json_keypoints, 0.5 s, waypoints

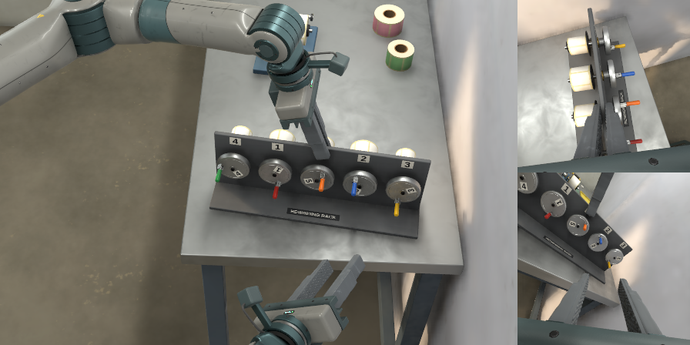R 770 244 966, 46 85 -27, 76 -21 62, 50. L 740 468 991, 32 -5 -94, -13 -99 1, 8. Camera 671 -434 2028, -3 63 -78, 100 5 0
{"right": {"points": [715.2, 142.3, 998.4, 743.3, 251.5, 944.4, 796.7, 236.6, 987.9]}, "left": {"points": [701.1, 473.8, 1104.6, 738.3, 453.8, 991.4, 741.9, 481.4, 991.1]}}

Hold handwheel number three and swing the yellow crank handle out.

{"right": {"points": [713.4, 143.1, 999.1, 741.6, 252.3, 945.1, 794.9, 237.4, 988.7]}, "left": {"points": [702.1, 482.2, 1104.0, 739.5, 445.7, 991.1, 746.0, 510.9, 991.2]}}
